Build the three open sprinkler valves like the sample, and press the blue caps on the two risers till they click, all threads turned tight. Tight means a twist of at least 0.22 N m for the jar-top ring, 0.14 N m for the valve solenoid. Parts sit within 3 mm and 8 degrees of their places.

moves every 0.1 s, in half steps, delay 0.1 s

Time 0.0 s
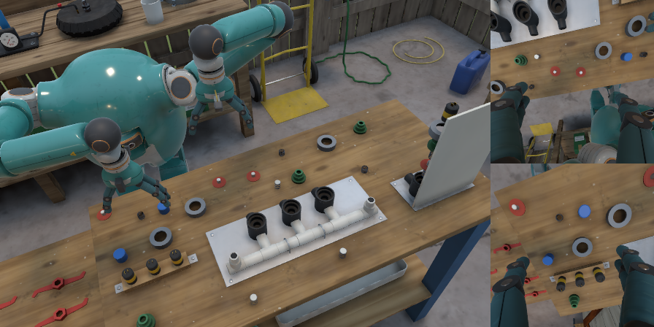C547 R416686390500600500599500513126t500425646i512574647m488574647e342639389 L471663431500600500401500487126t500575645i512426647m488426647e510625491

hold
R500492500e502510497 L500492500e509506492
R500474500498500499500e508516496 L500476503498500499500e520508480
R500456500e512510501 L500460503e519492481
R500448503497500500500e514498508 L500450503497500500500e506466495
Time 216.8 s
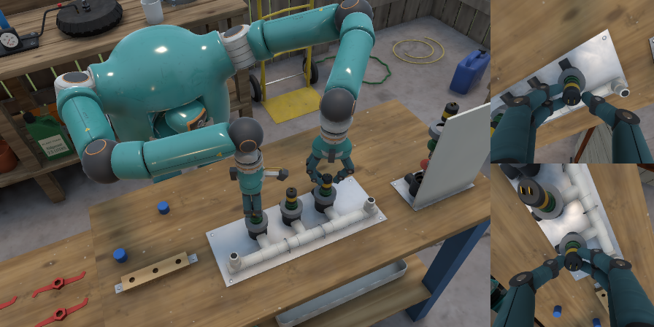C547 R489690387500600500471500404016t500483645i512515646m488517646e415639384 L537690405500600500600500504024t500522645i512478646m488484645e557619476

R497498499500618500500 L499498503502384499500m500500501
R497498499502610499500 L499502503503392501500
R497498499502568499500e499494498 L498500501501432502500m500499500
R498498501500526500500 L498500501500474500500m500499500
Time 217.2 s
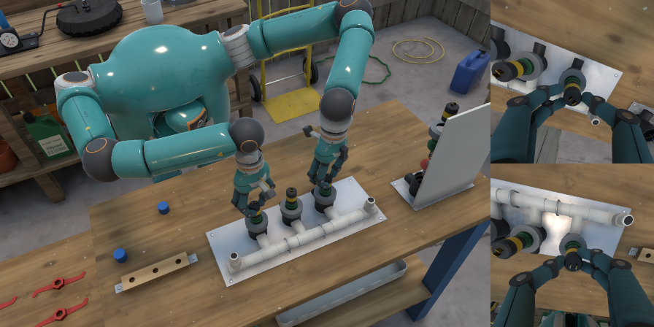C547 R489690387501600500411500455016t500483645i512515646m488517646e415639384 L537690406500600500567500574025t500522645i512478646m488483646e557618477

hold
Lm500499500
Rt500524489i500482493m500480492 Lt500497501i500504500m500503501
Rt500508497i500494498m500493498
R497496502t500499500i500501500m500501500 L498502501t500496500i500504500
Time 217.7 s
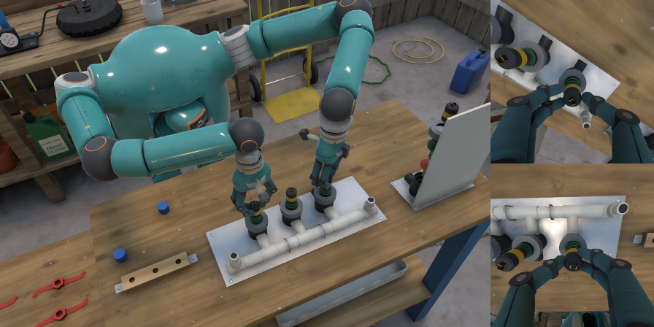C547 R489690387500600500408500460016t500483645i512515646m488517646e415638384 L537690406500600500563500578023t500522645i512479646m488483646e557618477

Rt500498500i500502500m500502500 Lt500501500i500505500m500499500
R498498501500490500500t500498500i500503500m500503500 L500502500500508500500e496492498
R498498501500450500500t500497500i500504500m500504500 L500502500500548500500i500505500
R498498501500408500500t500495500i500507500m500504500 L500500500498592501500t500493498i500503499m500506498
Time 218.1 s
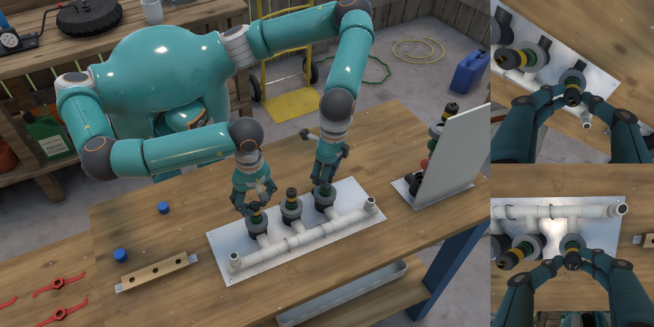C547 R489689387500600499412500453023t500479645i512518647m488519647e414638384 L537690406500600500568500573022t500522646i512483647m488483647e556618476

R498500501501388502500t500495500 L502500499498612501500t500480492i500512495m500515494
R499500503498382501500t500497500i500504500m500502500e500500500 L502500496497616499500t500470486i500519491m500523490
R498500501498382501500t500499500 L501498497497618499500t500475488i500517492m500519492
R497500499500382500500t500501500m500501500 L501498497497618499500i500518492e501504497
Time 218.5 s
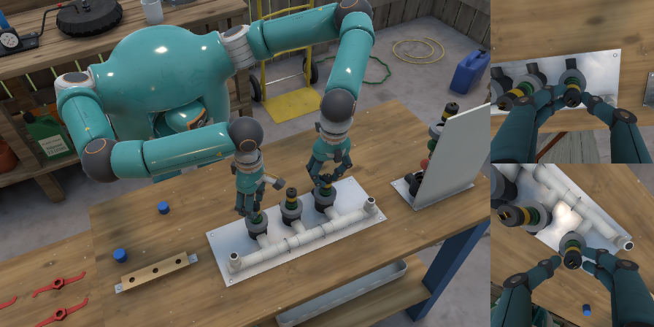C547 R489689387500600500476500403032t500474645i512524647m488523647e414639384 L537690406500600500600500499017t500519645i512485646m488485646e557620477

R499502498500382500500 L499498496497616499500t500475488i500519492m500520492
R499500498498382501500 L499498496497616499500t500474487i500520491m500522491
R500500500498382501500e500498500 L499498496497618499500t500471485i500523489m500524489e502504496
R499500498500384500500 L499498496497618499500t500470483i500524488m500525488
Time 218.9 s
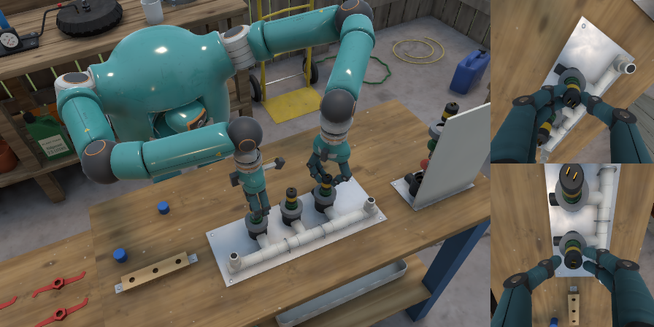C547 R488689387500600500560500420031t500475645i512524647m488524647e414640384 L537690406500600501563501423016t500518645i512485646m488485646e558622476

R498500497500384500500 L497498495497616499500t500470484
R501500497500382500500 L497498495497616499500e503506501
R502500499498382501500 L498498497496618501500
R499500498498382501500 L498498497496618501500e501502502
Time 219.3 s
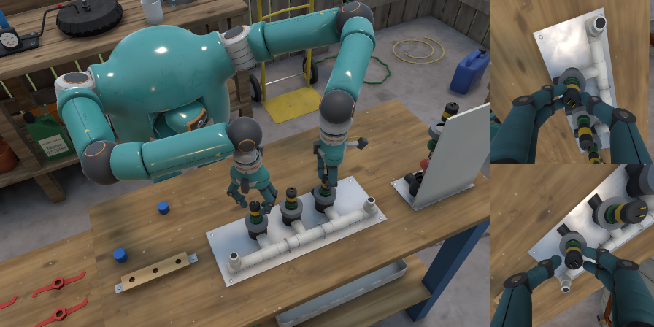C547 R488689387500600500600500494031t500475645i512524647m488524647e414641384 L537690405500600501482501402016t500518645i512485646m488485646e558623476

R499502498500382500500 L496498498496616501500
R501500497500382500500e500498500 L496498498497618499500
R502500499498382501500 L496498498498618501500
R502500499498382501500 L496498498497616502500
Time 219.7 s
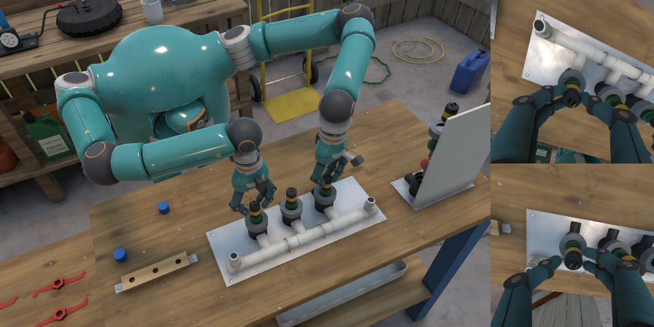C547 R488689386500600500568500574031t500475645i512524647m488524647e414641384 L537691405501600501412501452016t500518645i512485646m488485646e559624476

R500502500500384500500 L496498498497616502500e502504503
R500500500500382500500 L497498499497618502500
R502498499498382501500e501496502 L497496499497618502500
R502498499498382501500 L497496499498618501500
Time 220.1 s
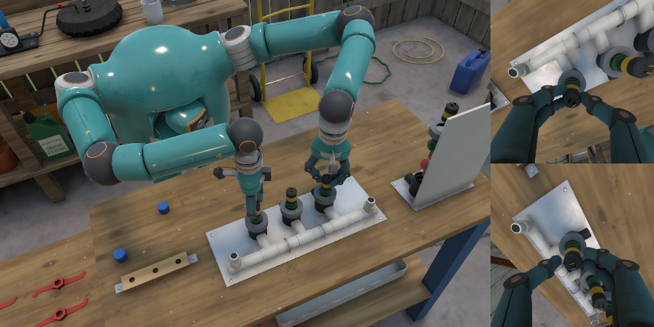C547 R489689386500600500486500599031t500475645i512524647m488524647e415641384 L537691406500600501407500536016t500518645i512485646m488485646e559626476

R500500500500382500500 L497498499497618499500e501500502
R498502501500384500500 L497498499498616501500
R501500502499384498500 L500496500498616501500
R501500502500390500500e500496500 L500496500498610501500
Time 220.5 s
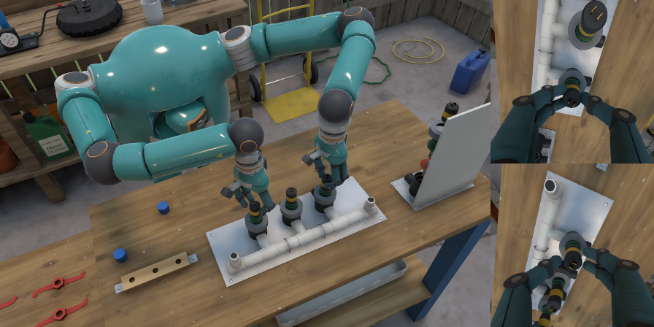C547 R489689386500600500415500553031t500475645i512524647m488524647e415642384 L537691406501600500467500594016t500518645i512485646m488485646e560627477

R500500500498430501500 L500498500498570501500
hold
R498500501500496500500 L499496498501504502500
hold
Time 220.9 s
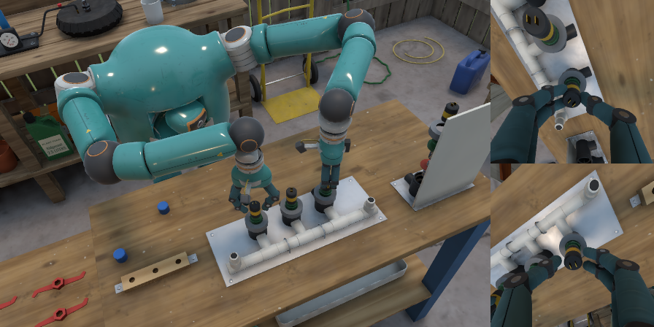C547 R489689387500600500401500514031t500475645i512524647m488524647e415641384 L537691406500600500509500600016t500518645i512485646m488485646e560628477

hold
Rt500504500i500496500m500496500 Lt500477489i500518492m500519492
R500502500t500505500i500495500m500495500 L498494501t500492497i500506498m500507498
Ri500495500m500495500 Lt500501500i500499500m500499500
R500502500500508500500t500505500i500495500m500495500 L498496501500492500500t500502500i500498500m500498500
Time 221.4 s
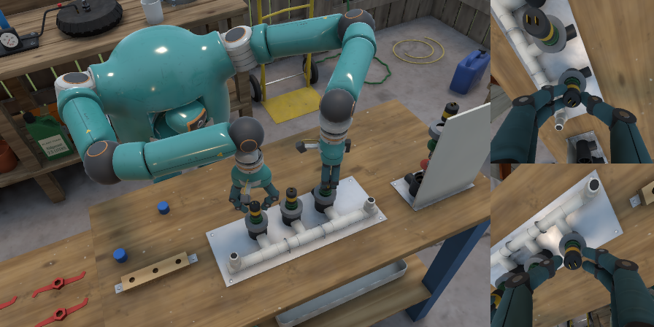C547 R489690387500600500401500513025t500479645i512521647m488520647e415641384 L537691406500600500509500600018t500519645i512484646m488485646e560628477

R500500500500550500500t500502500i500495500m500495500 L497496499502454499500t500503500i500497500m500497500e499490498
R499500498502592499500t500499500i500495500m500495500 L497498499503412501500t500503500i500496500m500496500
R499500498502612499500t500506498i500496498m500495498 L497500499503394501500t500504500i500494500m500494500
R499500498500618500500t500520492i500487495m500487495 L500502500503390501500t500503500m500494500
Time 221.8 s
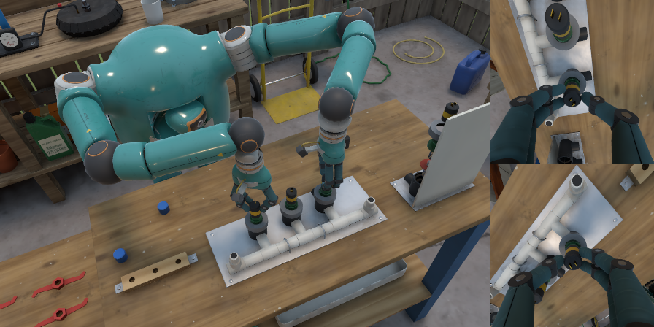C547 R489690386500600500417500556021t500479646i512517647m488517647e415642384 L537690406500600500465500594025t500523645i512481646m488480647e559627477

R500500500500618500500t500531484i500480490m500478489e499496498 L500500500502388499500t500501500m500496500e497490499
R500500500500618500500t500532482i500477489m500475488 L500500500502388499500
R498498501502618499500t500532482i500477489m500474487 L500500500503388501500
R500498500502618499500t500531483 L502500499501388502500
